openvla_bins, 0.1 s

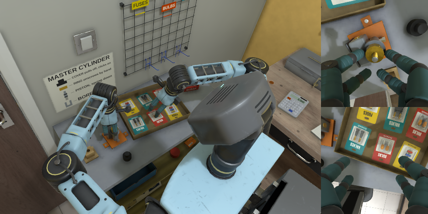R 3 -4 1019, -29 45 84, 66 -55 52, 78, tips 18 -47 131, 19 47 131, -19 47 131, -19 -47 131. L -212 93 1003, -8 64 76, 26 75 -61, 33, tips 18 24 131, 19 -24 131, -19 -13 128, -19 12 128. Base. Camera 933, 8 -64 -76

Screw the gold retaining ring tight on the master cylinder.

128 128 128 128 128 128 178 128 128 128 128 128 128 128 128 128 128 128 128 130 130 126 132 100 94 80 128 127 128 128 129 128 128 127 128 128 129 129 128 128 128
